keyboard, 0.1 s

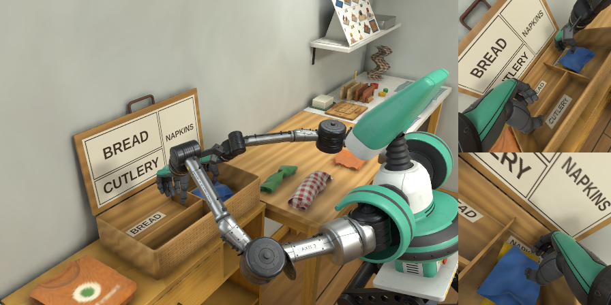R -84 831 1367, -8 100 6, -79 -10 60, 36, tips 15 21 124, 21 72 125, 4 73 125, -12 73 122, -28 75 109. L -150 710 1082, 0 100 0, 48 0 -88, 34, tips 15 -22 124, 21 -71 125, 4 -71 125, -12 -72 121, -27 -74 109. Base. Camera 1712, 0 46 89, 100 0 0

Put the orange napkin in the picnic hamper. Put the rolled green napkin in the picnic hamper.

R> d1 r8
